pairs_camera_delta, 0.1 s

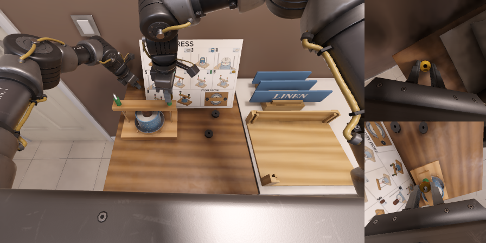R -47 -92 560, 1 52 85, -12 85 -52, 27. L -243 -193 851, 23 27 94, 75 56 -34, 25. Base. Camera 641, 0 -52 -85

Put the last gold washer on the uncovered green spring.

R: position x=+0 y=+1 z=+0 grip=+21 | L: position x=+0 y=-4 z=-8 grip=-7 | base forward=+0 left=+0 turn_left=+0.0
